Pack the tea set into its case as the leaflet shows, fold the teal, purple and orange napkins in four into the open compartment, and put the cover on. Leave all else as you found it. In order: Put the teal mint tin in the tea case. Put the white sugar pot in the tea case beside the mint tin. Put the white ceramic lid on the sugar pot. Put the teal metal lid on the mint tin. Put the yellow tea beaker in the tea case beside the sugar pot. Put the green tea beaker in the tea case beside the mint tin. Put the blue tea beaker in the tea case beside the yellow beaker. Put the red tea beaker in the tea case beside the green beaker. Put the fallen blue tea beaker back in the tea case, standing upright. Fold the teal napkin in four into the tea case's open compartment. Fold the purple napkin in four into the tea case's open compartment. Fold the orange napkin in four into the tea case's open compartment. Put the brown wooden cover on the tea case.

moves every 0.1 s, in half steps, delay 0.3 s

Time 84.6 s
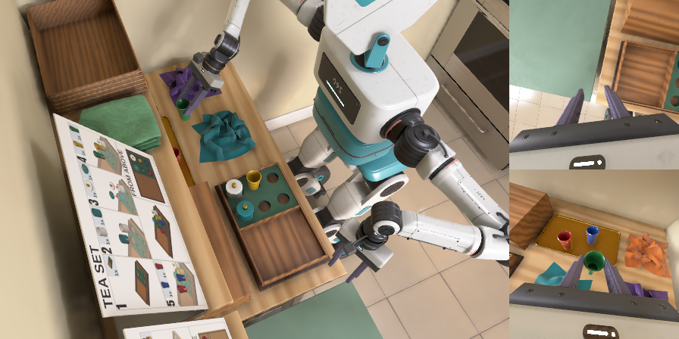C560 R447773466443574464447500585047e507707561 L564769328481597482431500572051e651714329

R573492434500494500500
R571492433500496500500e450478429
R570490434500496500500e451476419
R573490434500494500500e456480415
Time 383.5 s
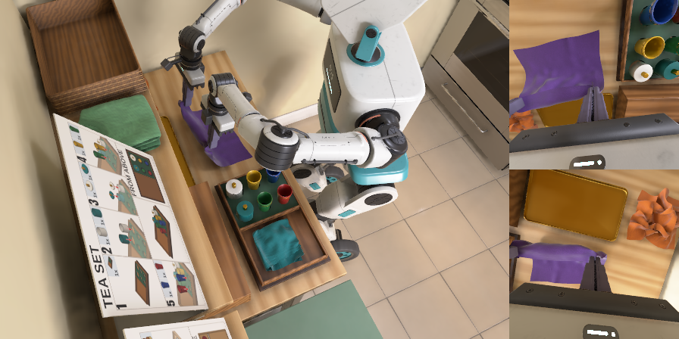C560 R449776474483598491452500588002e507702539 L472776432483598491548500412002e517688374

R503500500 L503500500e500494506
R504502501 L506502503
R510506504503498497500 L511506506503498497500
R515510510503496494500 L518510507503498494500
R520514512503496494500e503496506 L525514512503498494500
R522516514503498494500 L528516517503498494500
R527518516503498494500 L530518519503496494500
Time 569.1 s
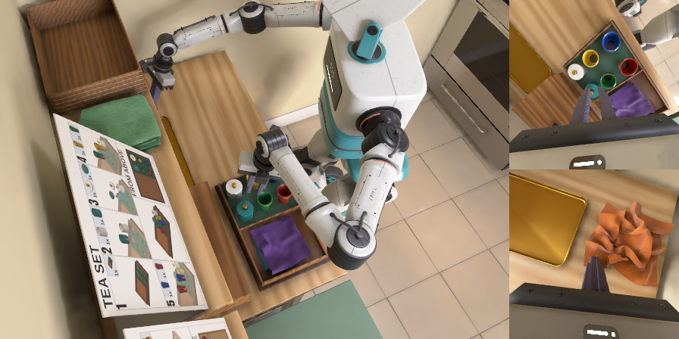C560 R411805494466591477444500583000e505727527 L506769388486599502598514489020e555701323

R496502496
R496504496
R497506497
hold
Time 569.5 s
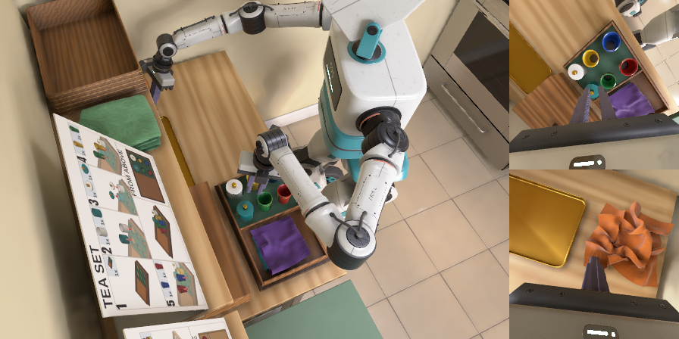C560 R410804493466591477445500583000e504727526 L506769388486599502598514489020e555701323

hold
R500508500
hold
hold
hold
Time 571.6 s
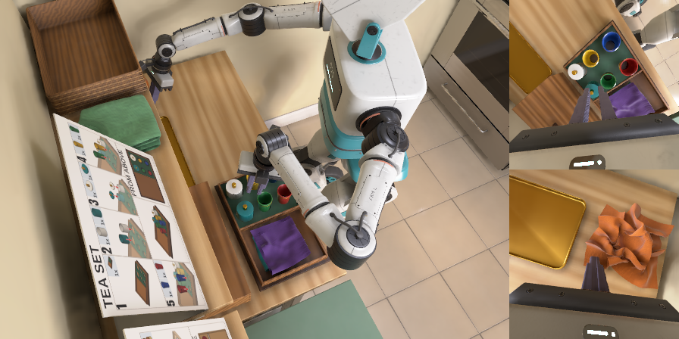C560 R410805493466591478445500583000e504728524 L506769388486599502598514489020e555701323

R524508513503500494500
R524508513503500494500
R527508513504498493500
R527508513506498492500
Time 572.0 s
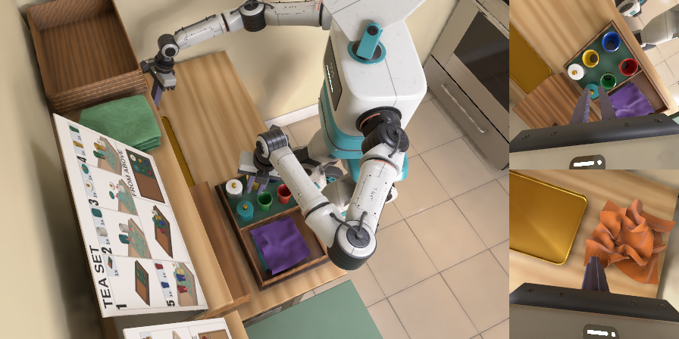C560 R413805494468592479445500583000e505727529 L506769388486599502598514489020e555701323

R530510513506500492500
R531510514507500490500
R534510514507500487500
R534510514507500487500
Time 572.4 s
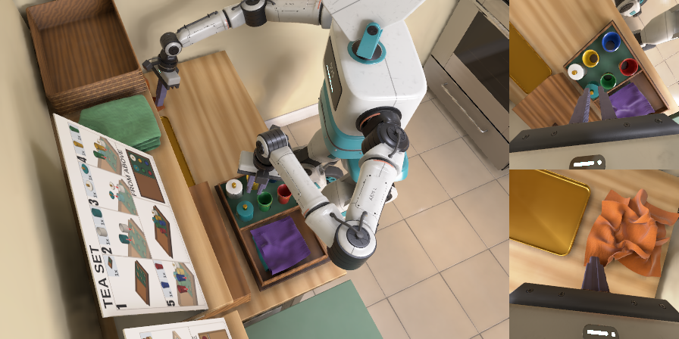C560 R418805496471594481444500583000e506726534 L506769388486599502598514489020e555701323

R530510513507500490500
R525510512507500490500
R518510507
R513510504503500494500
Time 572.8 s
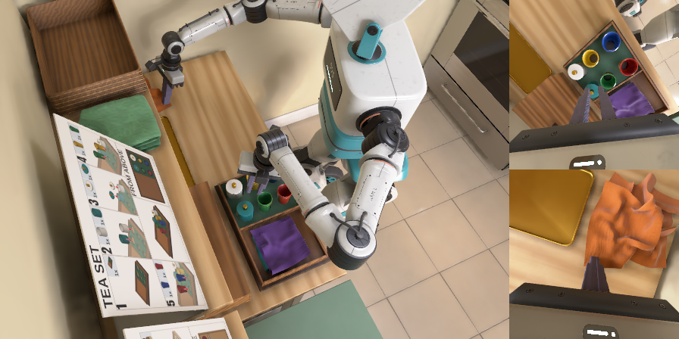C560 R424805499478596485444500583000e507725537 L506769388486599502598514489020e555701323

hold
R504510504
hold
hold
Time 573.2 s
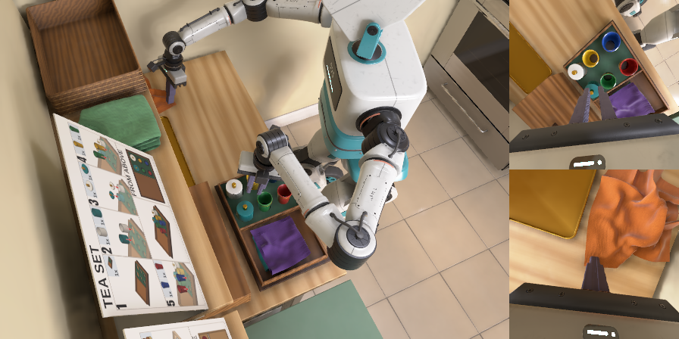C560 R427805500481598488444499583000e507724538 L506769388486599502598514489020e555701323

R507510504
R510508504
R515508507
R524508510501500496500
R532508513
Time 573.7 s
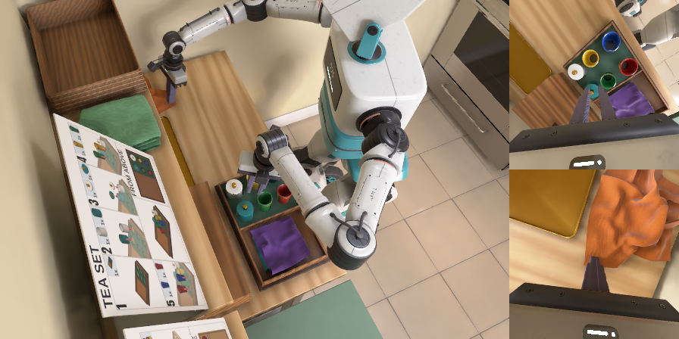C560 R428805500482598488444499583000e507724538 L506769388486599502598514489020e555701323

R541508516501500496500
R548508517503500494500
R551510517
R551508517501500496500
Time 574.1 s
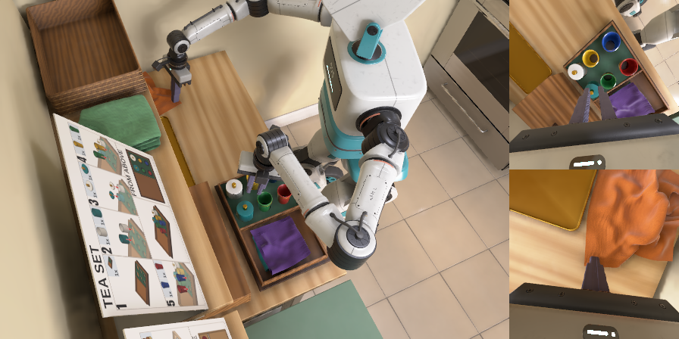C560 R432805502483598489444500583000e508723543 L506769388486599502598514489020e555701323

R554508517503502494500
R552508513
R552508510501500496500
R552508505501500496500
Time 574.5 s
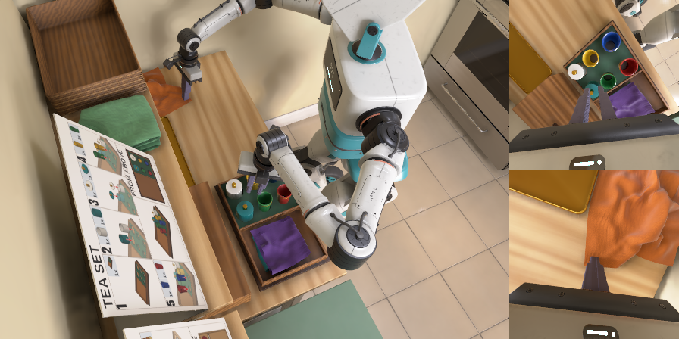C560 R443805505485598490444500583000e513722552 L506769388486599502598514489020e555701323

R554508501501502496500
R554508495501502496500
R554508492501502496500
R554508492
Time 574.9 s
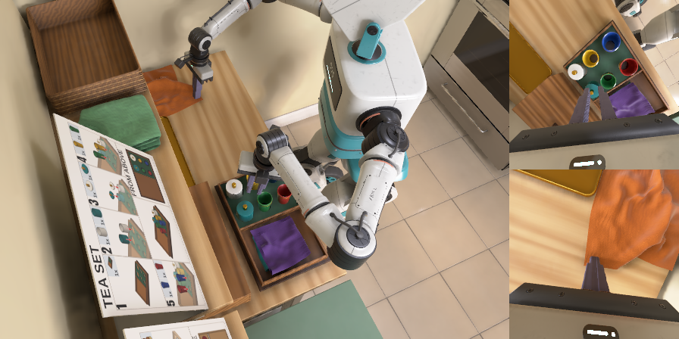C560 R453805506487599492445500583000e517722559 L506769388486599502598514489020e555701323

R552510493500502497500
R547510493500502497500
R541510493500502497500
R533510496
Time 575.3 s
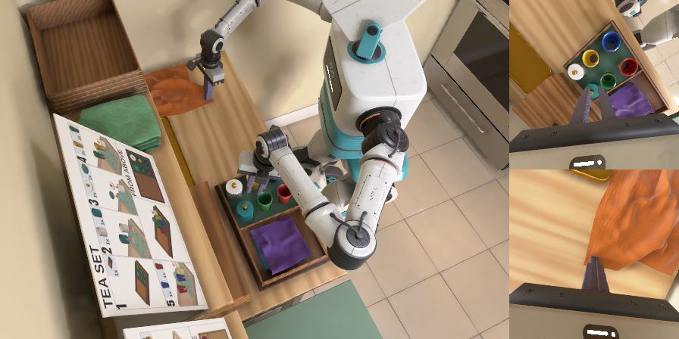C560 R462805505488599492446500584000e521721563 L506769388486599502598514489020e555701323

R524510499501502496500
R517510500
hold
hold
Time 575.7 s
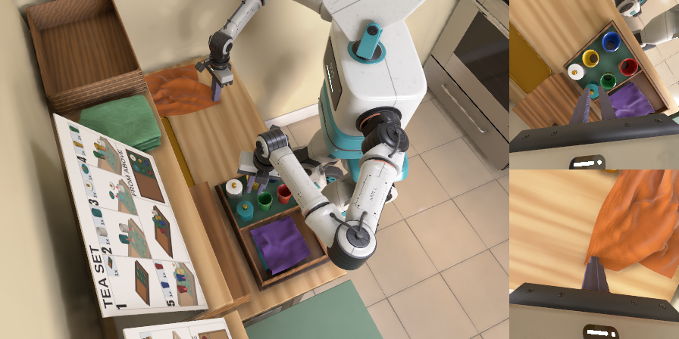C560 R470805503488599493447500585000e523722566 L506769388486599502598514489020e555701323

hold
R506508500
R510508499
R516508496
R521508493
R528508489500502500500
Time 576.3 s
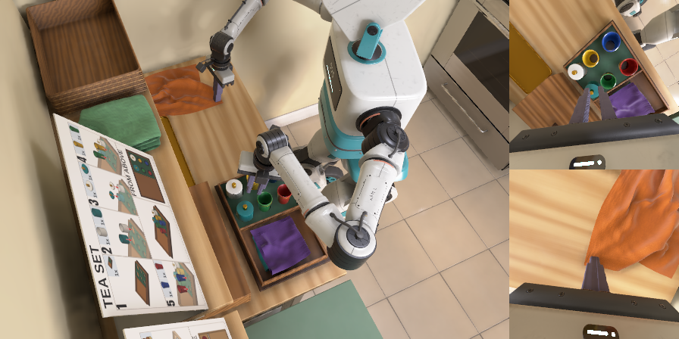C560 R472805503489599493448500585000e523722566 L506769388486599502598514489020e555701323

R534508486
R540508483499502499500
R541508482499502499500
R543508481499502499500
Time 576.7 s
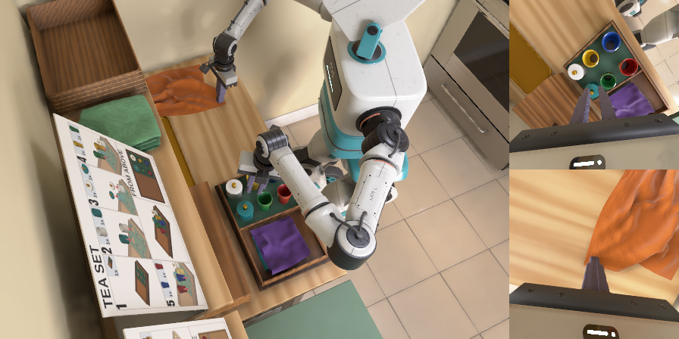C560 R475805502488599493448500585000e524722567 L506769388486599502598514489020e555701323

R540508478
R537508475500502497500
R534506469
R530506468499502499500
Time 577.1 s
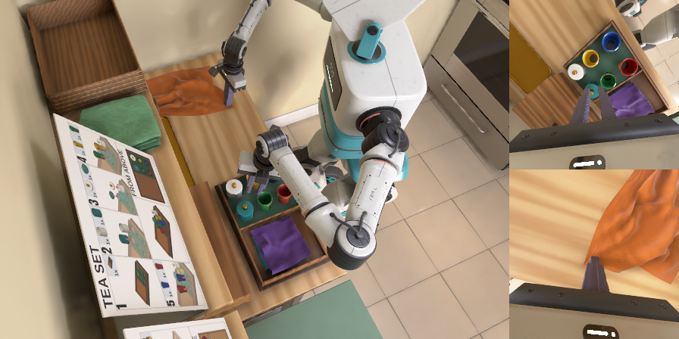C560 R483805498488599493449500586000e525722568 L506769388486599502598514489020e555701323

R527506465
R527506462500502500500
R526506461
R526506463
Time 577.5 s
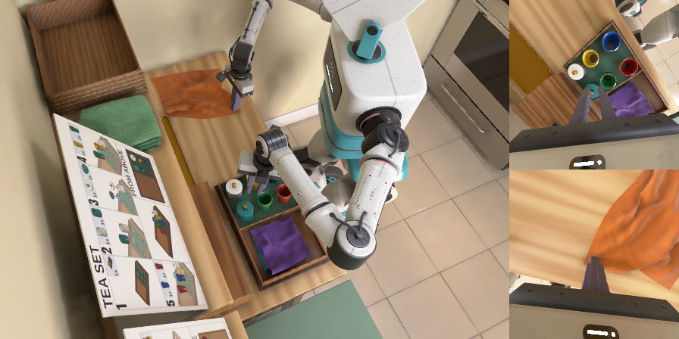C560 R489805492488599493450500587000e523724566 L506769388486599502598514489020e555701323

R526506463499502499500
R524506462
R524506462
R526506463
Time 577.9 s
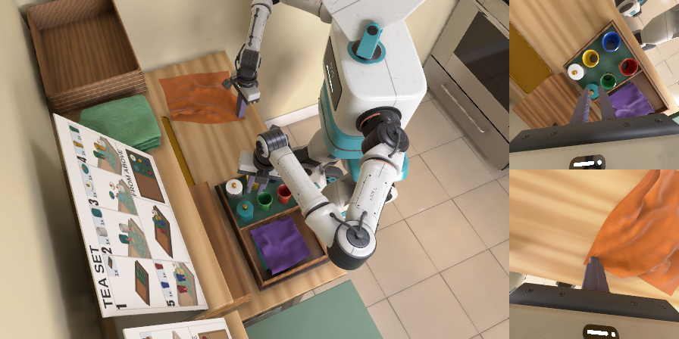C560 R494805484488599493451500587000e519726561 L506769388486599502598514489020e555701323

R526506463499502499500
R523506466
R520506472
R516506479
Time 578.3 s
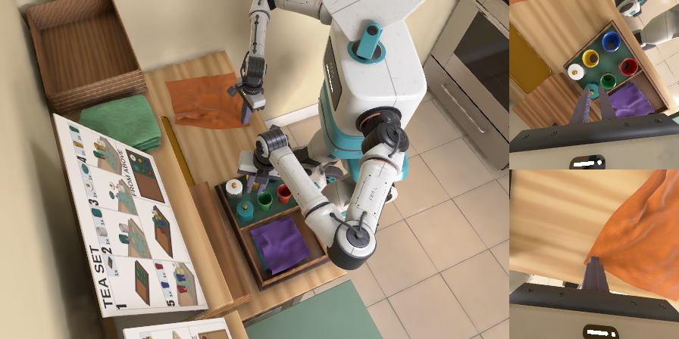C560 R498805477488599493452500588000e516728555 L506769388486599502598514489020e555701323

R511506486
R507506493
hold
hold
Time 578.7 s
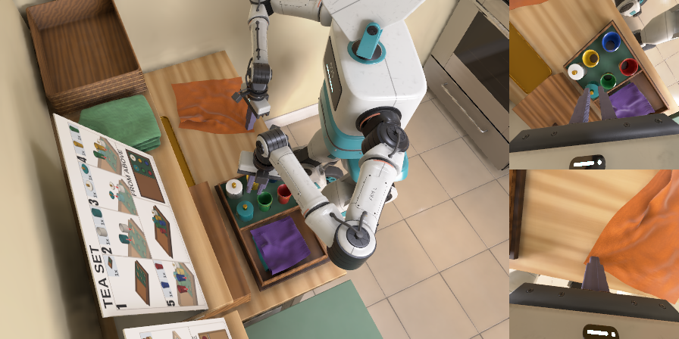C560 R503805470488599493453500588000e513729550 L506769388486599502598514489020e555701323

R501500499500500500510
R503498500500500500511
R501492499
R500484503500502500519
R500476506501502499500
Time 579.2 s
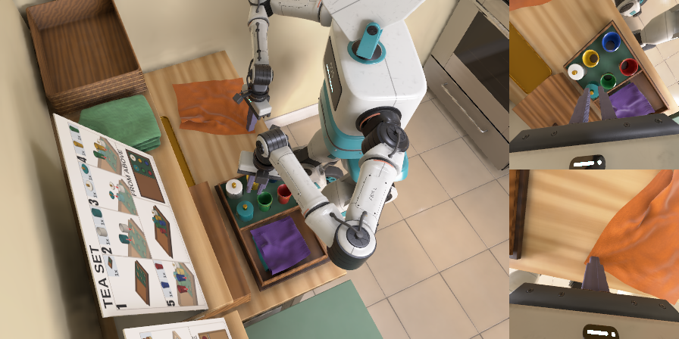C560 R503805470488599493453500588000e513730549 L506769388486599502598514489020e555701323

R500472508501504499510
R498470513501504496500
R498470518503506494500
R498472521504508493500
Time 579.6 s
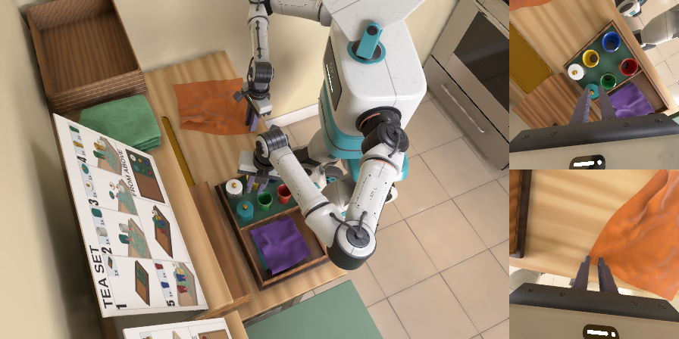C560 R504802470488599494454500589019e513728549 L506769388486599502598514489020e555701323

R500476520503506494500
R498482516501504496500
R500490511501504496500
R500496506
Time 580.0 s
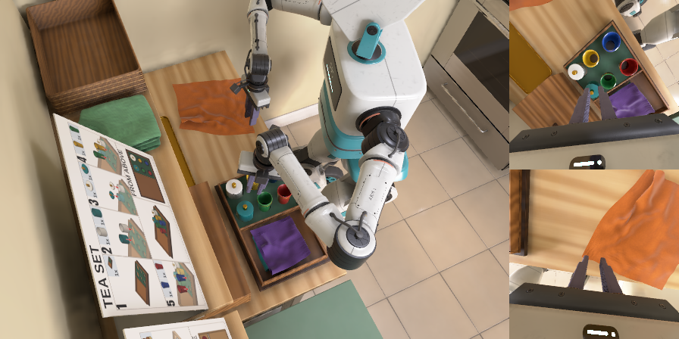C560 R503796474492600496458500591028e513725551 L506769388486599502598514489020e555701323

hold
hold
hold
Re496482496
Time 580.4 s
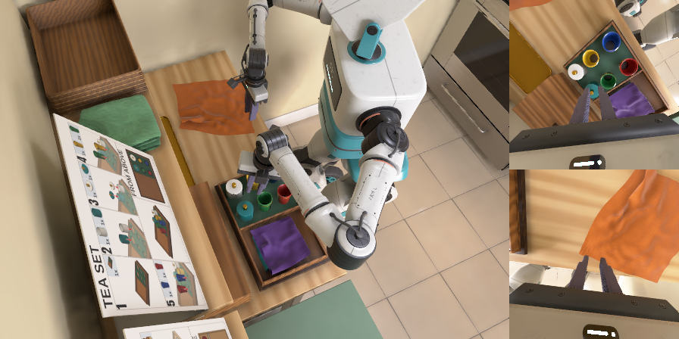C560 R503793476494600497460500592028e514723553 L506769388486599502598514489020e555701323

Re492448497
Re490430490
R501500499e490424487 Le500502500
Re493424484
Re496422479
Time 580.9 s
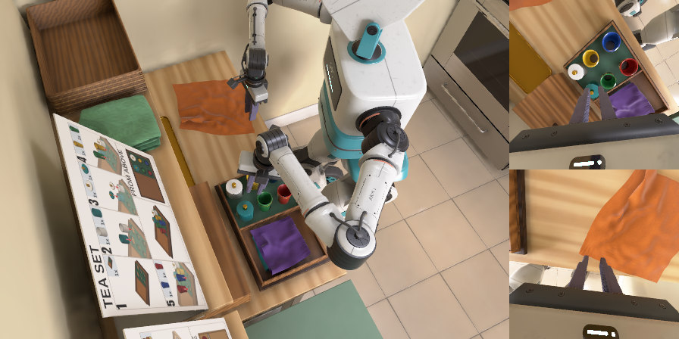C560 R503793476494600497460500592028e513718553 L506769388486599502598514489020e555701323

Re499422476
Re502424467
Re503426460
Re506426455
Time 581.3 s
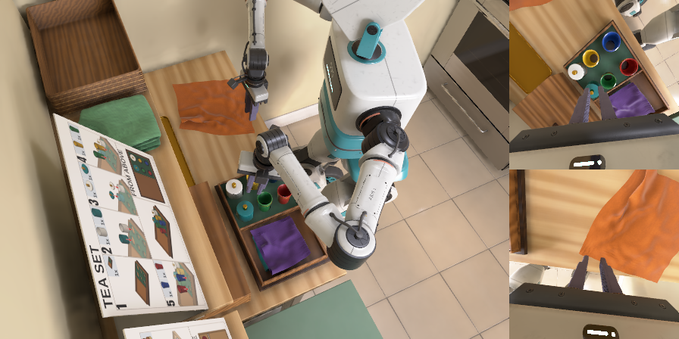C560 R504793476494600497460500592028e511701549 L506769388486599502598514489020e555701323

Re510426451
Re513430445
Re515436444
Re512458461
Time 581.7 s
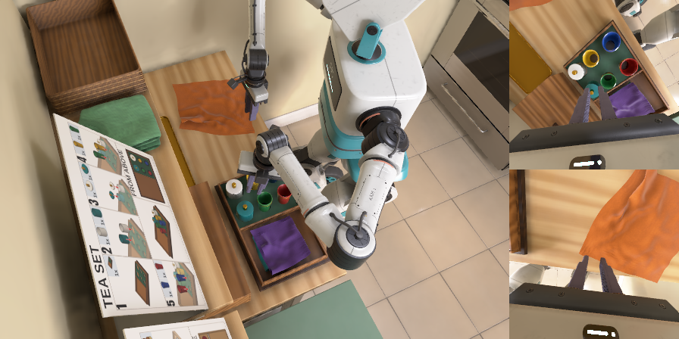C560 R503793476494600497460500592028e512685541 L506769388486599502598514489020e555701323

hold
R500500500
hold
hold
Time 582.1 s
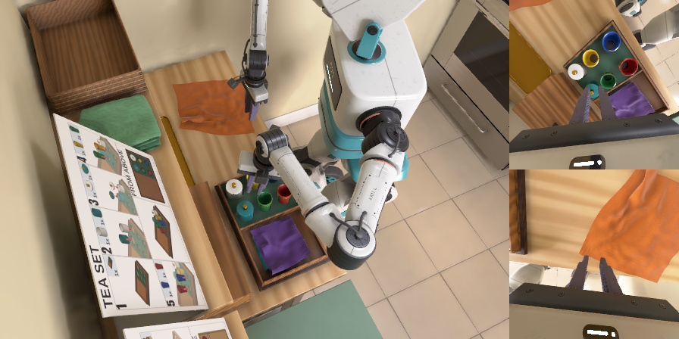C560 R503793476494600497460500592028e515672530 L506769388486599502598514489020e555701323

R500500503 L500500506500502500500
R499500507e498510518 L500500511499506499503
R496498516e500516531 L501502524496512499500
R494498523501502499500e501518535 L503502534496518499504
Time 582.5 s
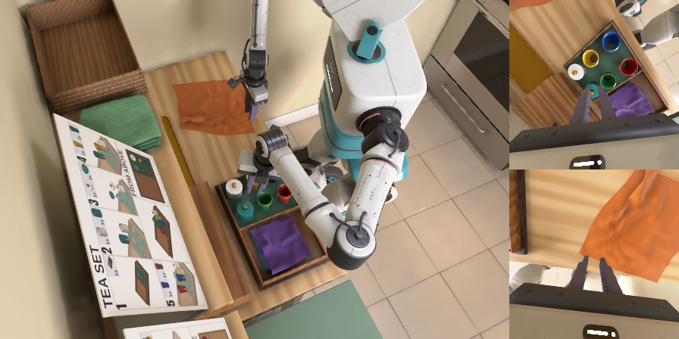C560 R503793476494600497460500592028e515672530 L506769388486599502598514489020e555701323

R493498532501504499500e505520545 L502502545496526499500
R491498537500504497500e508526557 L502502554494530497500
R491498540500504497500e511530560 L501504561492532497500
R490498544503504497500e514530557 L502504562492534497503
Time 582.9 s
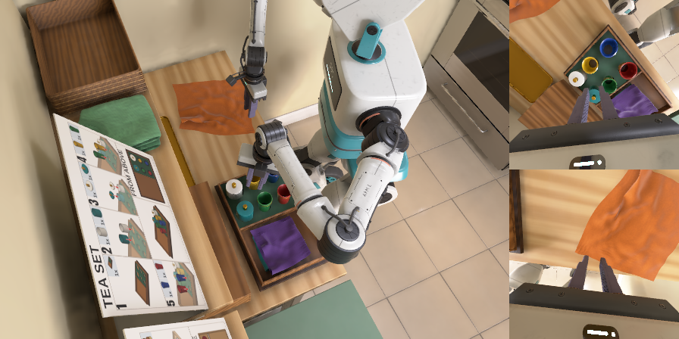C560 R502793480495600498461500592028e515675536 L506769394488599501597512478024e550700326

R490498544503504497500e515532552 L501502561494534497500
R490498541501504499500e518532552 L501502561494534497500
R491498542501504499500e519532551 L502502562494534497500
R491498542501506496500e521530547 L502504562494534497500
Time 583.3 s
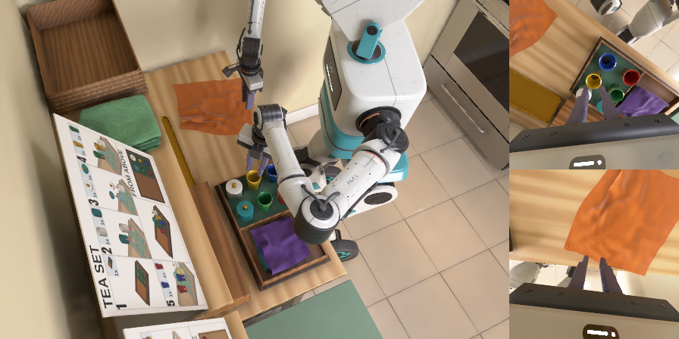C560 R500792489497600499464500593028e517681548 L507770407490599498588508454027e537697335

R490498541e522532543 L502506562494532497500
R491498540501504499500e522534540 L501508564493532499503
R491500540503504497500e522532540 L499512568494530500500
R491502540501504496500e520532531 L499518571497528500500
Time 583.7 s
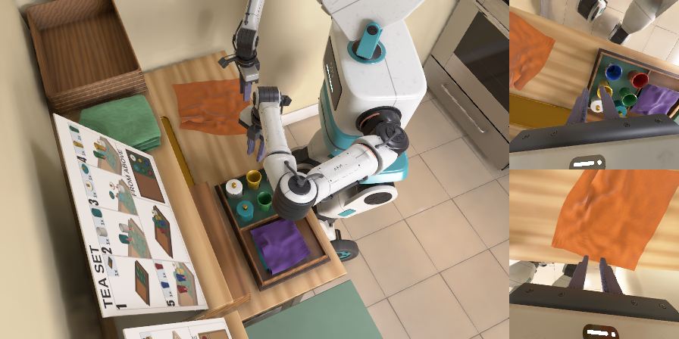C560 R498792498499600499467500594028e522687559 L507771421491600495574503433027e526695348

R493504538501504496500e521530530 L498526572499526501500
R491506537501504496500e518528524 L496530576499526504500
R491506537501504496500e515522519 L496532576499526504500
R493506535503504494500e511508511 L496532574499524504500
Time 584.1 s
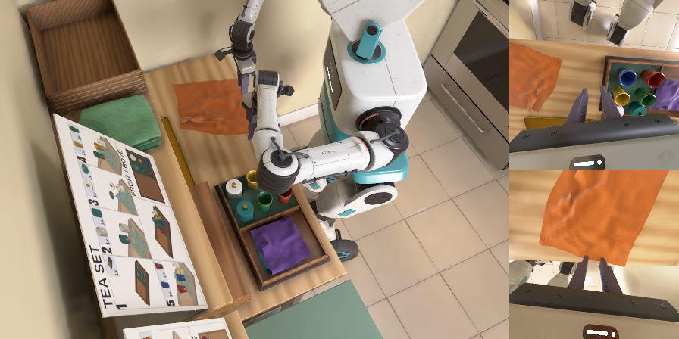C560 R496792507501600500470500595028e527695568 L507774436491599493557500418030e517695364

R493508532501504496500 L495534569500522503500
R495508530501504496500 L494536565500520503500
R497508528 L494538557500516503500
R497510525501502499500 L492538549501514501500
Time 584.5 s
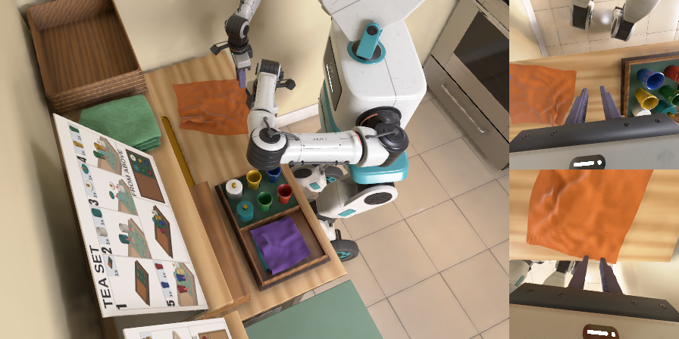C560 R495793514505600501473500596028e530699572 L506781452487599493541499409030e512699381

R496512524501502499500 L493538544503512500500
R496512521 L491538537501510501500
R497510517 L494534531501506501500
R498508513501502499500 L494526525501504501500
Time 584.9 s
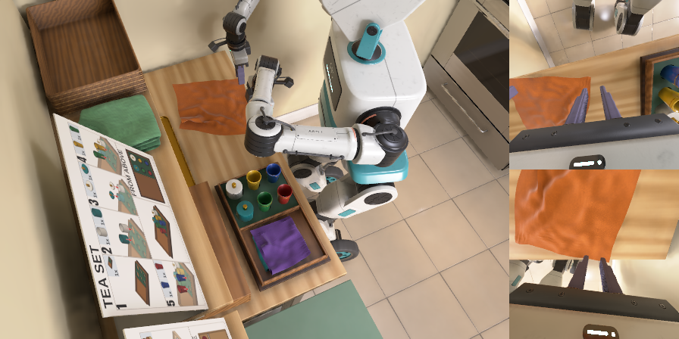C560 R494795520507600502475500597028e532701574 L505789464485599495529499404030e510704393

R500504508e503516506 L496520516500504500500
R500502506 L497512511500504500500
hold
hold
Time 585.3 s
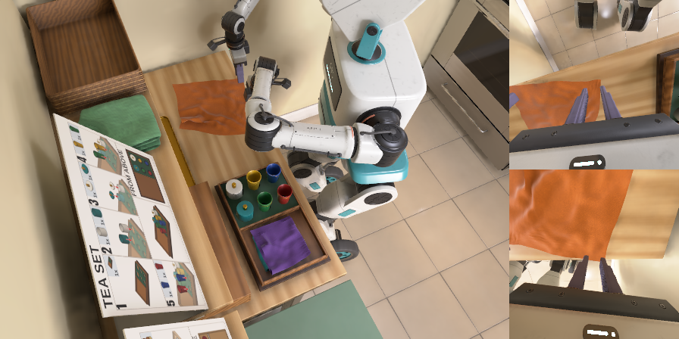C560 R493797524508600502476500597028e534702575 L503796470485599496525500403030e510709400

hold
hold
R500502500 L500502500
R500506500 L500506500
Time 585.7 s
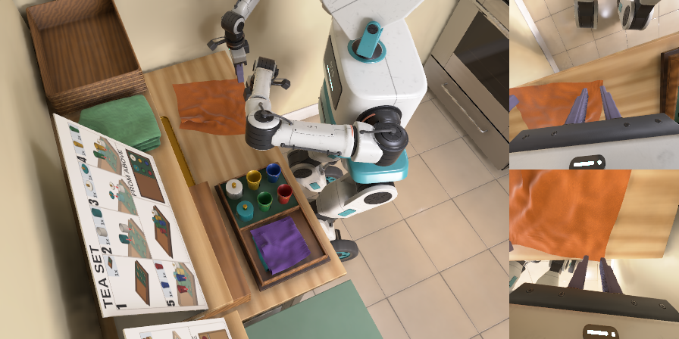C560 R493797525508600503476500597028e534704576 L503797471485599496524500403030e510710402

R503512500500502503500 L499512501500500497500
R503516500 L497516503501502496500
R504520501499504504500 L497520503503502494500
R503522500 L497520503503502494500
R503520500499502501500 L499518501
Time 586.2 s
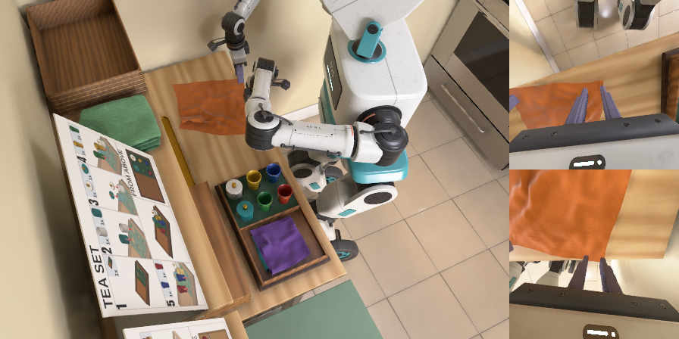C560 R493798524508600502476499597028e534704576 L503798471485599496524500403030e510711402

R500516500499502501500 L499516501500500497500
R500512503 L499514501
R500510500 L499510501
R500508500 L500506500
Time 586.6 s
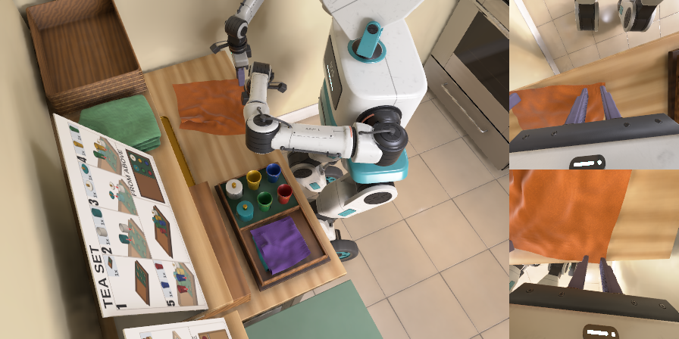C560 R494803525506600501478500598028e535706577 L503803472489599498522500403030e510714401

L500504500
hold
hold
hold
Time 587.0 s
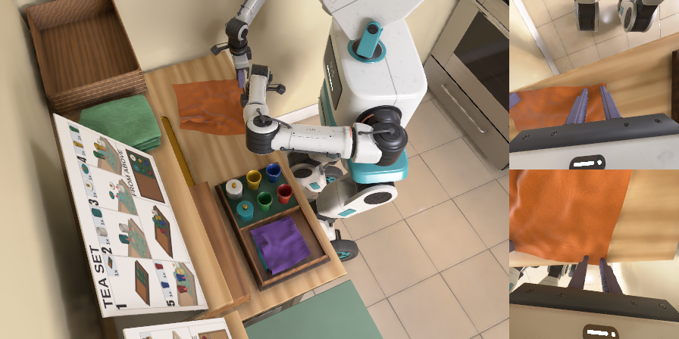C560 R494805525505600501479500598028e535707577 L502805472490599498522500403030e510715402

R500502500 L500502500
R500504500
R500506500 L500504500
R500508500 L500504500500500500497
hold
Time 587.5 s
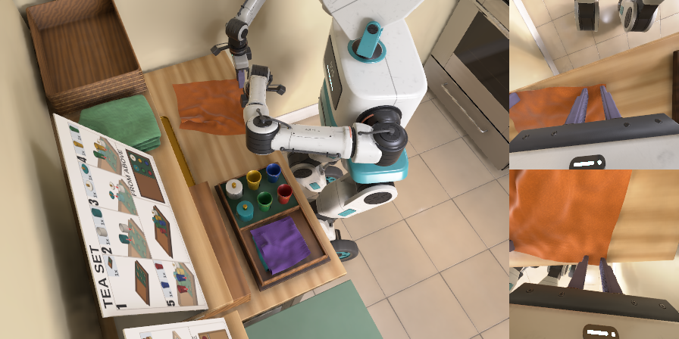C560 R494806525505600501479500598028e535707577 L502805472490599498522500403030e510715402

R500506500
L500506500500500500509
hold
hold
hold
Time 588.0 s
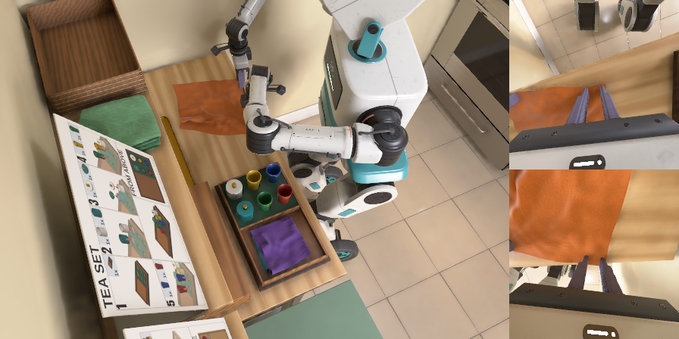C560 R494806525505600501479500598028e535707577 L502805472490599498522500403028e510716402

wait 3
R500506500500500500497 L500506500500500500496
hold
L500504500
hold
L500506500
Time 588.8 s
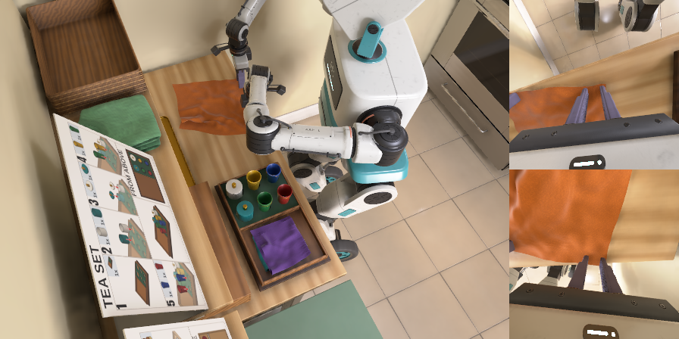C560 R494806525504600501479500598028e535707577 L502805472490599498522500403029e510716402

hold
R500506500499500499496 L500506500500500500496
hold
R501506501 L501504499
hold
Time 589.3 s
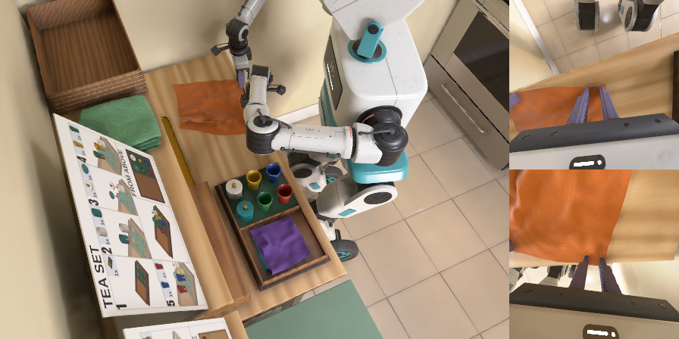C560 R494806525504600501479500598022e535707577 L502805472489599498522500403022e510716402

R501508501501500499497 L500506500500500500497
L500506500500500500497
R501506501500500500497 L500506500499500499497
hold
R501506501500500497497 L501506499500500500497
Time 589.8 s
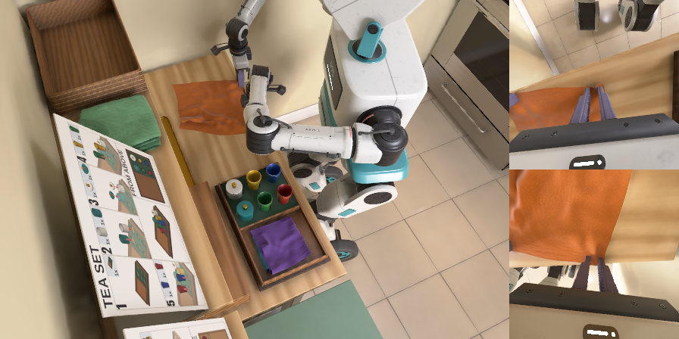C560 R494806525504600501479500598019e535707577 L502805472489599498522500403019e510716402

hold
R501508501500500500496 L500506497500500500497
R501508501500500500500
hold
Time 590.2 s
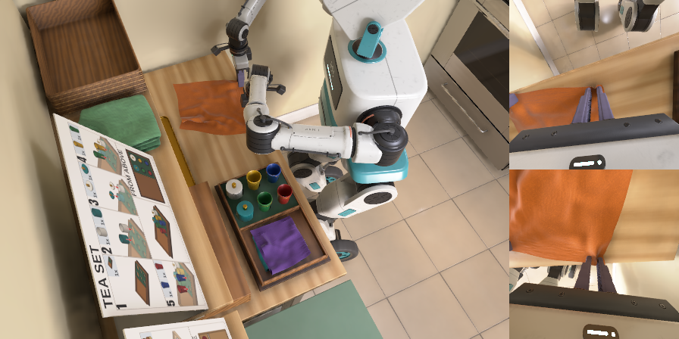C560 R494806524504600501479500598014e535707577 L502805472489599498522500403014e510716402

hold
R501508501501500499497 L500506497499500499497
L500506497499500499497
R501508504
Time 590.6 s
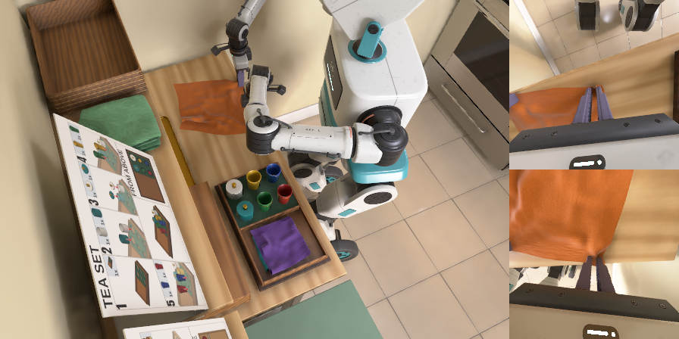C560 R494806524504600501479500598011e535707577 L502805472489599498522501403012e510716402

hold
R501508504500500500497 L501506496499500499497
R501508504501500499504
L500508492497500500500
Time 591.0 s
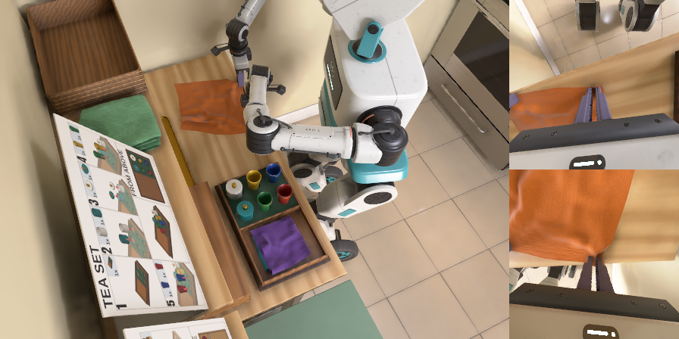C560 R494806524504600501479500598009e534707577 L502805473490599498522501402009e510716402

hold
hold
L500508492496498499496
R500508508501502499490
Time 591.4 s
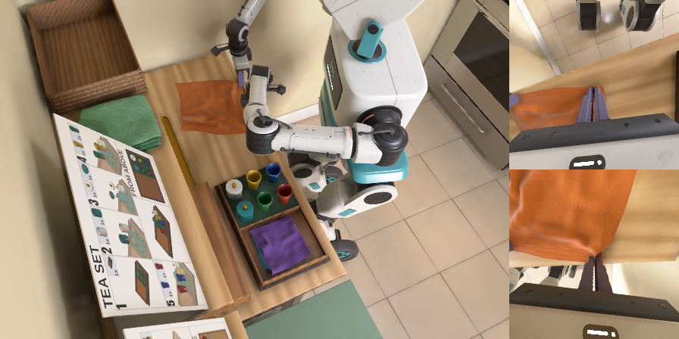C560 R494806524504600501479500598005e534707577 L502805473489599499522502402005e510716402

hold
R500508508 L500506492497500500500
hold
hold
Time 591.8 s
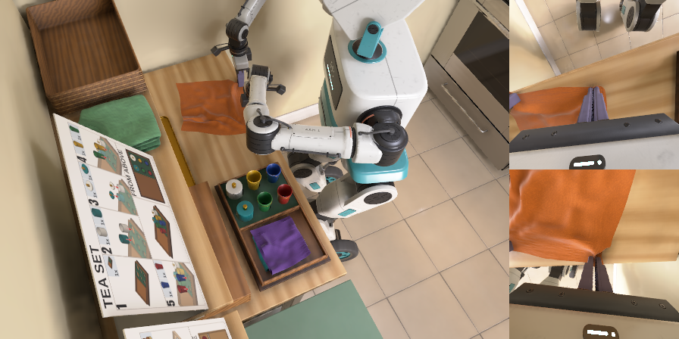C560 R494806524505600500479501598006e535707577 L502805473490599499522501403002e510716402

L500508489
hold
hold
hold
R500510511
hold
hold
R500508511 L500510489
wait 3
R499504504501500501500 L500504494499500499500
R499500499500500503500 L500500497
R497494500501502504500 L501494499499502496500
